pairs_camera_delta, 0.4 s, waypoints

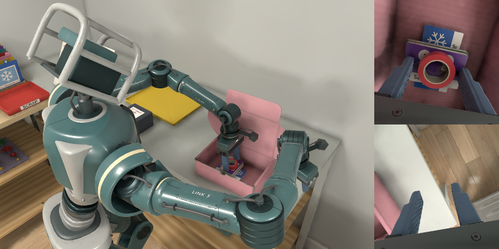R 343 180 986, 30 64 70, 56 48 -68, 40. L 164 140 1192, 10 84 54, -60 48 -63, 62. Base. Camera 882, -2 -80 -60

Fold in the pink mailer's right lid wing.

R: position x=+0 y=+0 z=+0 | L: position x=-28 y=-58 z=-19 rotation rx=-0.8 ry=-2.3 rz=-1.8 | base forward=+0 left=+0 turn_left=+0.0
